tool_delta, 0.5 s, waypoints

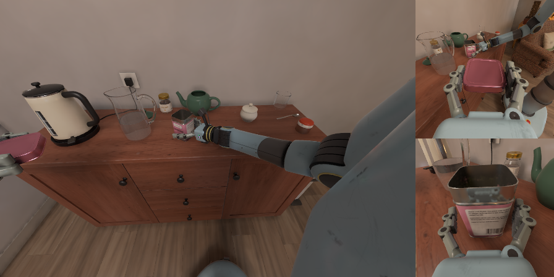R -114 382 513, -82 22 53, 55 0 84, 104. L -384 203 201, 83 18 53, 54 -1 -84, 80. Camera 1221, 0 66 76, 100 0 0

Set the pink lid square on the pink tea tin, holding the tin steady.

R500500500500500500450 L500500500500500500490
